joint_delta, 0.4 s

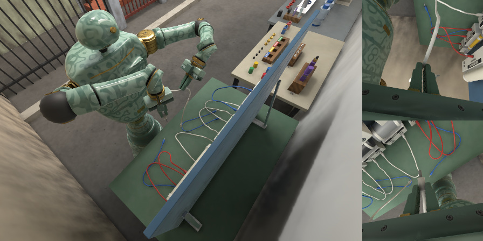R joints 133 13 -109 103 147 -90 128, 390 -16 1221, 10 -3 -99, -36 -93 -1, 13. L joints 92 64 -73 118 154 -85 157, 363 152 1227, -13 -71 -69, 98 -19 1, 5. Torso joints 414. Base. Camera 749 -261 1859, -37 36 -86, 76 64 -6

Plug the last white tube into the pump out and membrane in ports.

R516462574396462422329487 L435560527537513609426495 B500500500
